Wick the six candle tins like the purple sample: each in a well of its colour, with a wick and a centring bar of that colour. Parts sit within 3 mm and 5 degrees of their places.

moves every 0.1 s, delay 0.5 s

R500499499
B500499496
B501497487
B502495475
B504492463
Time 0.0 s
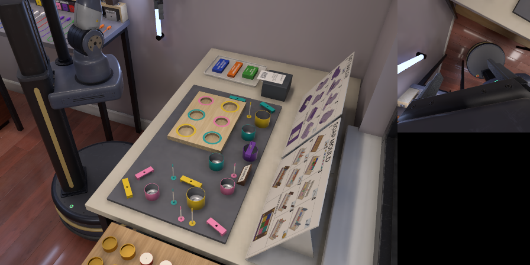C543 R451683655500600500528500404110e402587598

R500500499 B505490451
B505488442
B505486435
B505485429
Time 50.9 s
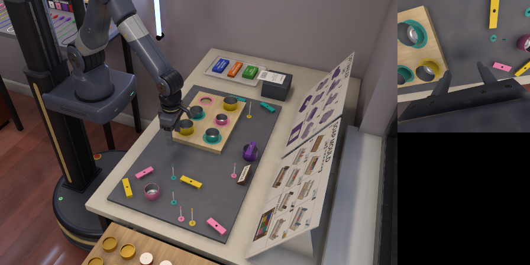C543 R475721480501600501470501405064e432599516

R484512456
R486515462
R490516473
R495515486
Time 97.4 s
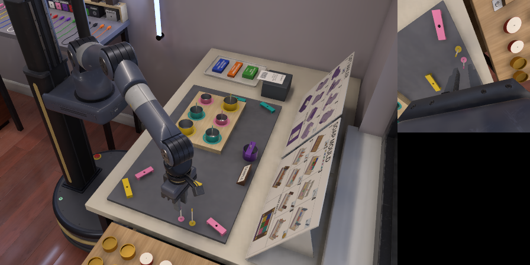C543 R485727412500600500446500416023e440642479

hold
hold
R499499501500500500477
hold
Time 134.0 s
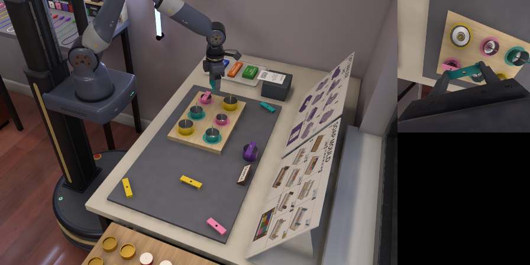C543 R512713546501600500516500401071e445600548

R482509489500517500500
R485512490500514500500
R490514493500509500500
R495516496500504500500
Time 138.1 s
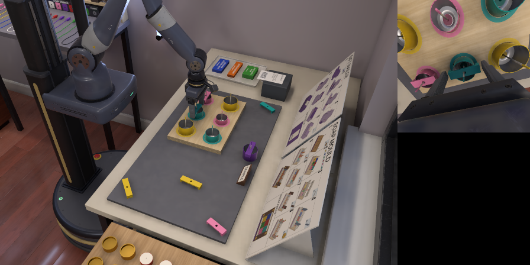C543 R496732535500600500462500408082e449604542

R514475502499494498500
R525483505499490498500
R534491507499486497500
R539495508499483496500
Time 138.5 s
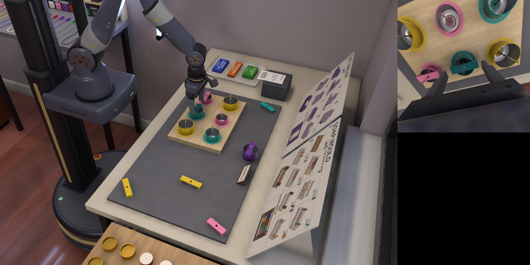C543 R496725535500600500462500408082e446601542

R542498508499482496500
R542500508500483495500
R542502508500483495500
R541503508500482495500
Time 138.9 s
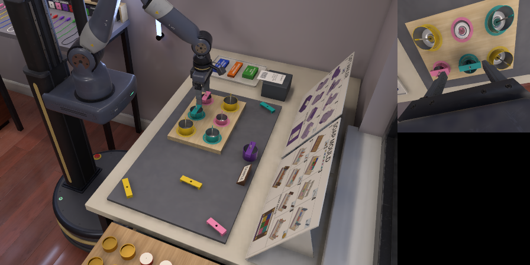C543 R507715537503600499475500403086e443599544

R542504509500482495500
R541505509501483495500
R540506509501483496500
R541507508501483496500
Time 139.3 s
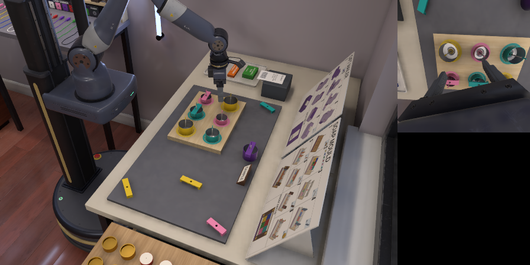C543 R525715541510600500501500400086e452606546

R541508509502483495500
R539511509502483495500
R537514508502484496500
R536517508502485496500
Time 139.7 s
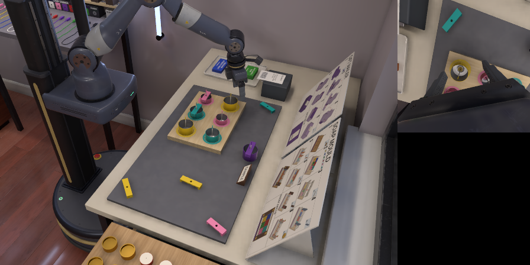C543 R544718545515599504528500404086e462616546

R529520506502488497500
R521522505501491497500
R513521503501494498500
R507518501
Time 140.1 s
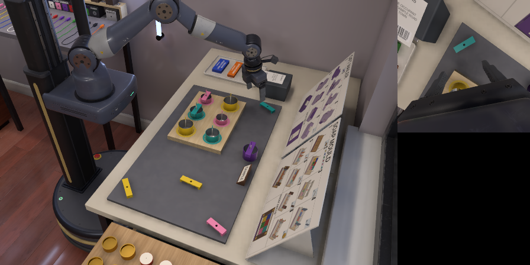C543 R559722549518598510549500413086e470627546

R502510499500499499500
hold
hold
R499499500
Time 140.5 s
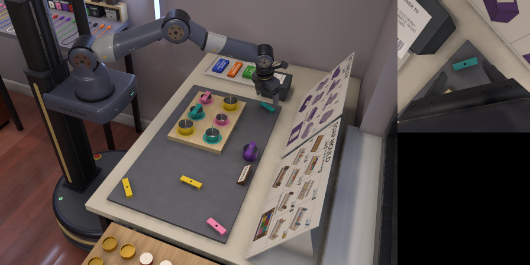C543 R571732552519597516563500422086e479646546

R499500500
R499504500
R499509501
R499511501
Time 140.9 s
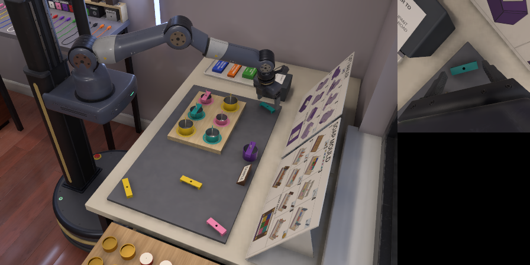C543 R572736552520597516564500423086e481651546

R499510500
R499506499
R499504499
hold
hold
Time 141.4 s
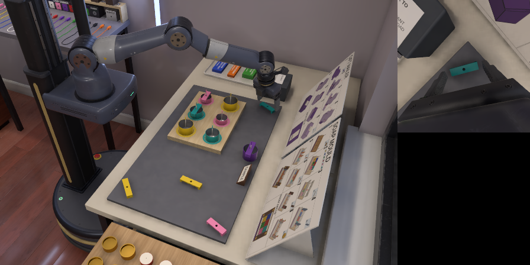C543 R572738553520597516564500423086e481653546

R499498500500500500480
hold
hold
R499499499
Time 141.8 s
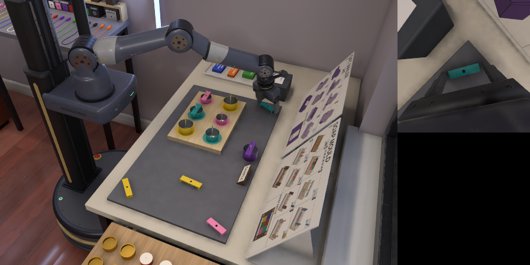C543 R572742553520597516564500423086e481655546

hold
hold
R498488499
R495477496500502500500
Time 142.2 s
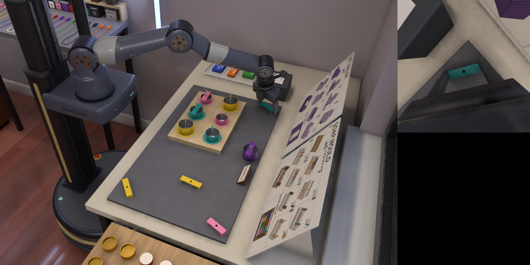C543 R572742553520597516564500423072e481655546

R486472488500507500500
R476474480500511500500
R468475475500515500500
R465479472500517500500
R464482470500518500500
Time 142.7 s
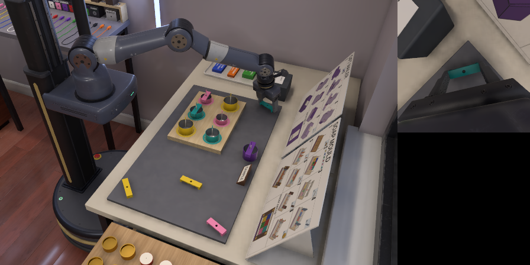C543 R572739552520597516564500423071e481654546

R463484469500518500500
R462485469500519501500
R463486469500519501500
R463487469500518500500
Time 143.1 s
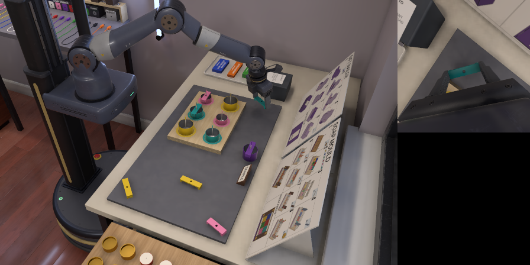C543 R560727542524597512545500411071e472630542

R462488469500519500500
R462489469500519500500
R461490468500519501500
R462493469500519501500
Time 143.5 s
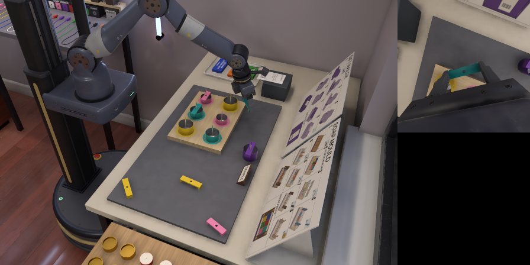C543 R544721528526597505519500402071e461615538

R463496469500518500500
R466500472500516500500
R471506477500514500500
R482512486500509500500
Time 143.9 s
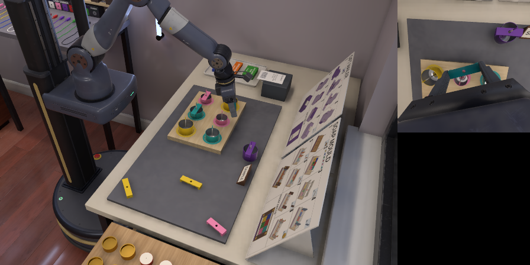C543 R528716514526597498490500401071e450605533

R492514494500504500500
R497510498
hold
hold
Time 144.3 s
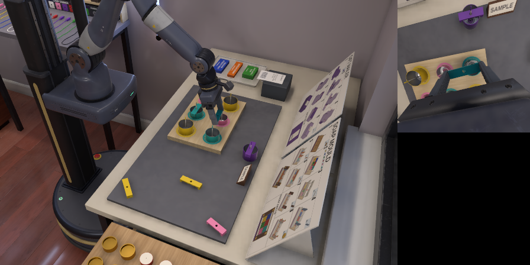C543 R515716503525597492468500405071e444601531

hold
hold
hold
hold
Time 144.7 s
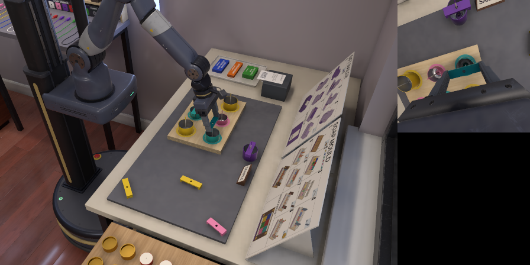C543 R512721501524597491462501407071e444602528

hold
R499500500
R499502500
R499504500
R499504500
R499504500
R499505500
R499505500
R499505500
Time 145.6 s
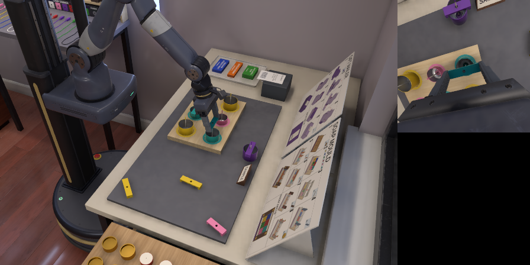C543 R512722501524597491462500407071e445603528

R499505500
R499505500
R499505500
R499505500
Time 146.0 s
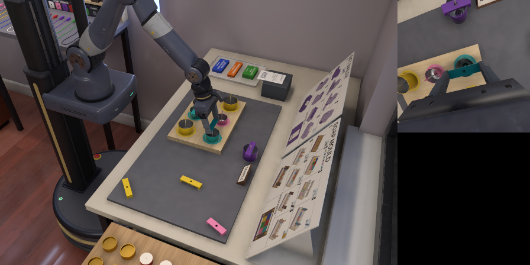C543 R512724501524597491462500407071e446604528

R499505500
R499504500
R499505500
R499505500
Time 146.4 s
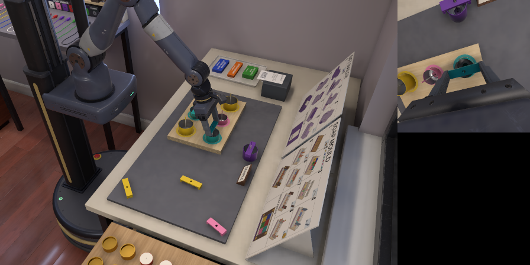C543 R512726501524597491462501407071e447605527

R499505500
R499504500
R500504500
R500503500
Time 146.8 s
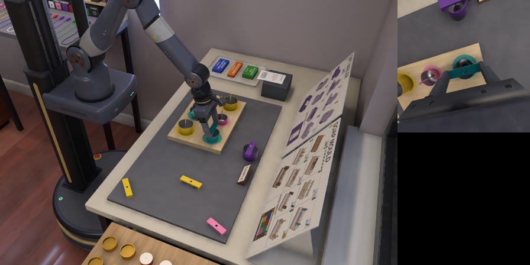C543 R512729501524597491462501407071e448606526

hold
hold
R499500500500500500511
hold
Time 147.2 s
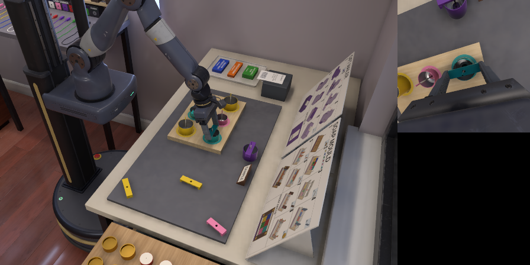C543 R512731501524597491462501407071e450608526

hold
hold
hold
hold
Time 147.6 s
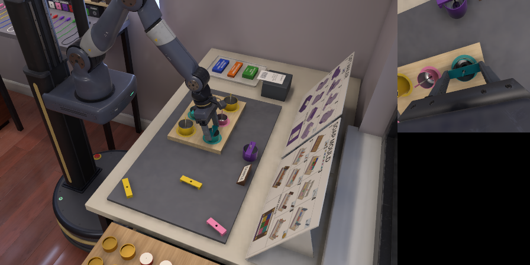C543 R512732501524597491462500407076e450608526

R499485500
R499470500
R498465499500499500500
R497469496500497501510
R496478490500492502500
R494487484501486502500
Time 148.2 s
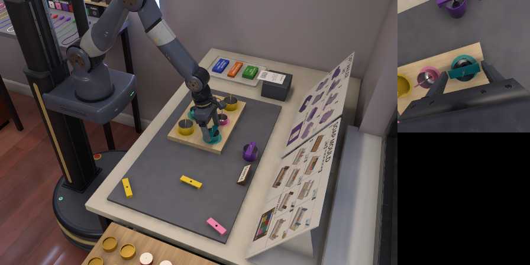C543 R512731501524597491462500407082e449607526

R491495479501483503500
R490499477500482503500
R490502477500481503500
R490503477500481504500
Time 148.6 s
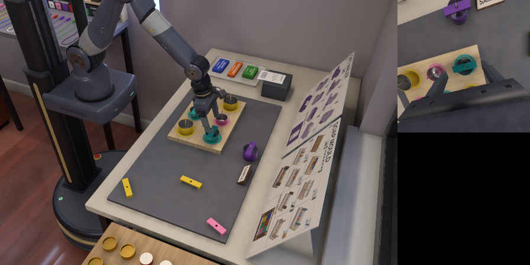C543 R511718499524597491466500406089e442601528

R490505477500481504500
R490505477499481503500
R489506476499481503500
R490506477499481503500
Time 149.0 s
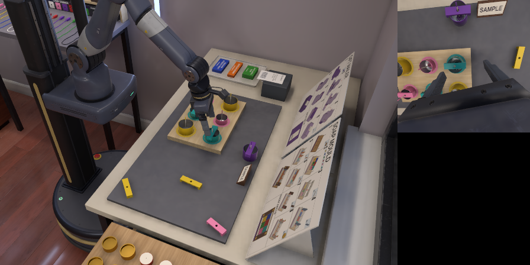C543 R508716492521598497487500401092e441602523

R490507477499481504500
R490507476498481503500
R490508476498481503500
R490508476498481503500
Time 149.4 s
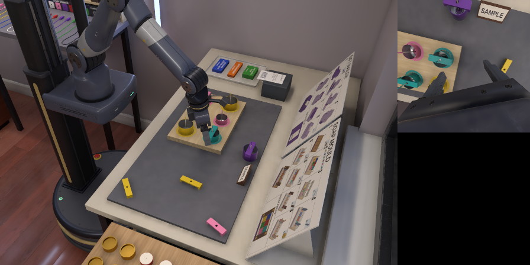C543 R504718481516599503516500401092e441605516

R490509476498481503500
R490510476497482503500
R490511477497482502500
R490513477497481502500
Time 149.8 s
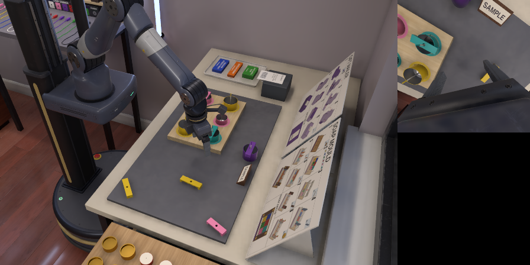C543 R500721470510599505547500412092e443611508

R491515477497482502500
R492517479497484502500
R494518486498489501500
R496516492499494500500
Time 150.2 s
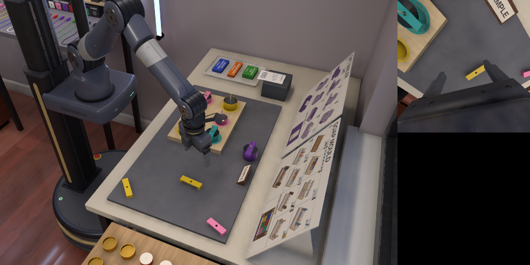C543 R496726459504600504570500429092e444616502

R498509497499497500500
R499502499
hold
hold
